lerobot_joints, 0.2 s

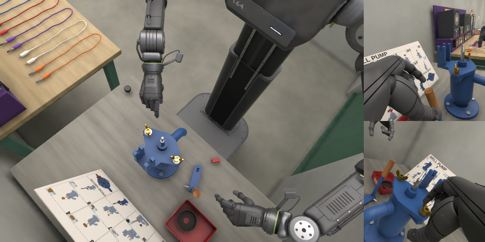R joints -9 38 -27 126 33 -42 8, 377 -88 261, 12 32 -94, 80 53 28, 33, tips 12 8 104, 12 70 105, 5 37 63, -9 34 55, -18 32 50. L joints 8 54 -26 86 124 -54 -50, 436 242 265, -18 -64 -75, -78 56 -29, 33, tips 13 -8 105, 13 -70 106, 5 -37 62, -8 -34 56, -18 -33 50. Torso joints 901. Base. Camera 616 144 962, -34 -20 -92, -68 73 9
{"right_j1.pos": -9.3, "right_j2.pos": 38.0, "right_j3.pos": -27.4, "right_j4.pos": 125.7, "right_j5.pos": 32.6, "right_j6.pos": -41.8, "right_j7.pos": 7.8, "right_grip.pos": 41, "right_thumb_x.pos": 12.5, "right_thumb_y.pos": 7.9, "right_thumb_z.pos": 104.3, "right_index_x.pos": 12.2, "right_index_y.pos": 70.4, "right_index_z.pos": 105.4, "right_middle_x.pos": 5.0, "right_middle_y.pos": 36.6, "right_middle_z.pos": 62.6, "right_ring_x.pos": -8.6, "right_ring_y.pos": 33.9, "right_ring_z.pos": 55.4, "right_little_x.pos": -18.2, "right_little_y.pos": 32.5, "right_little_z.pos": 50.0, "left_j1.pos": 8.4, "left_j2.pos": 53.7, "left_j3.pos": -26.1, "left_j4.pos": 85.9, "left_j5.pos": 123.8, "left_j6.pos": -54.3, "left_j7.pos": -49.9, "left_grip.pos": 41, "left_thumb_x.pos": 12.8, "left_thumb_y.pos": -7.7, "left_thumb_z.pos": 104.8, "left_index_x.pos": 12.7, "left_index_y.pos": -70.3, "left_index_z.pos": 105.6, "left_middle_x.pos": 5.4, "left_middle_y.pos": -36.5, "left_middle_z.pos": 62.1, "left_ring_x.pos": -8.3, "left_ring_y.pos": -33.7, "left_ring_z.pos": 55.7, "left_little_x.pos": -18.0, "left_little_y.pos": -33.0, "left_little_z.pos": 50.1, "t1.pos": 901.2, "forward.pos": 0.0, "left.pos": 0.0, "turn_left.pos": 0.0}

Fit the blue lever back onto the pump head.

{"right_j1.pos": -13.8, "right_j2.pos": 30.9, "right_j3.pos": -22.1, "right_j4.pos": 126.0, "right_j5.pos": 24.1, "right_j6.pos": -42.0, "right_j7.pos": 14.5, "right_grip.pos": 41, "right_thumb_x.pos": 12.5, "right_thumb_y.pos": 7.8, "right_thumb_z.pos": 104.3, "right_index_x.pos": 12.9, "right_index_y.pos": 71.2, "right_index_z.pos": 105.2, "right_middle_x.pos": 4.9, "right_middle_y.pos": 36.7, "right_middle_z.pos": 62.6, "right_ring_x.pos": -8.6, "right_ring_y.pos": 34.0, "right_ring_z.pos": 55.1, "right_little_x.pos": -17.6, "right_little_y.pos": 32.5, "right_little_z.pos": 49.1, "left_j1.pos": 8.6, "left_j2.pos": 53.6, "left_j3.pos": -26.3, "left_j4.pos": 83.4, "left_j5.pos": 126.8, "left_j6.pos": -54.2, "left_j7.pos": -41.8, "left_grip.pos": 41, "left_thumb_x.pos": 12.8, "left_thumb_y.pos": -7.6, "left_thumb_z.pos": 104.7, "left_index_x.pos": 12.6, "left_index_y.pos": -70.5, "left_index_z.pos": 105.7, "left_middle_x.pos": 5.3, "left_middle_y.pos": -36.6, "left_middle_z.pos": 62.2, "left_ring_x.pos": -8.3, "left_ring_y.pos": -33.7, "left_ring_z.pos": 55.8, "left_little_x.pos": -17.8, "left_little_y.pos": -33.0, "left_little_z.pos": 50.2, "t1.pos": 901.1, "forward.pos": 0.2, "left.pos": 0.0, "turn_left.pos": 0.0}
